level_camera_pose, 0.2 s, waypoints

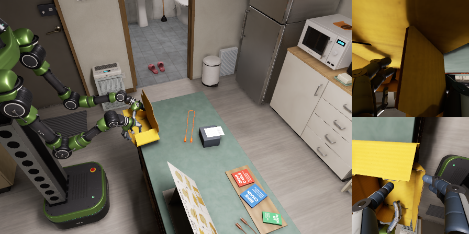R -289 1135 1030, 13 98 15, -83 18 -52, 66, tips 0 -44 146, 12 33 146, -12 46 147. L -255 1199 1220, 41 63 -66, 85 0 52, 75, tips 0 48 145, 12 -47 145, -12 -41 146. Base. Camera 2064, -1 69 72, 100 2 0
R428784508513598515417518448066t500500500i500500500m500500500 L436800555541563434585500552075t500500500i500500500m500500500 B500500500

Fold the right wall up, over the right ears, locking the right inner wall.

R423785506521596520419529449068t500499500i500485497m500513499 L435804555541565436586497551059t500495500i500508501
